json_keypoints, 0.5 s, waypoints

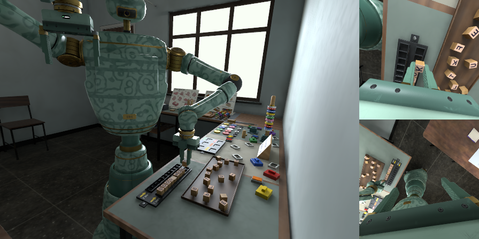R 385 -147 469, 0 0 -100, 0 -100 0, 110. L 297 236 68, -1 0 -100, 69 72 0, 21. Base. Camera 965 6 437, -93 27 -24, 27 96 4
{"right": {"points": [385.3, -147.1, 589.3, 384.9, -82.2, 469.3, 384.7, -212.2, 469.3]}, "left": {"points": [298.0, 235.2, 187.8, 311.5, 250.5, 67.8, 283.0, 221.0, 67.9]}, "base": [0.0, 0.0, 0.000]}

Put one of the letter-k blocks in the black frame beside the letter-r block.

{"right": {"points": [385.3, -147.0, 589.3, 384.9, -82.1, 469.2, 384.7, -212.1, 469.3]}, "left": {"points": [293.0, 233.5, 182.2, 303.7, 246.0, 62.2, 280.3, 222.8, 62.2]}, "base": [-0.1, 0.0, 0.000]}
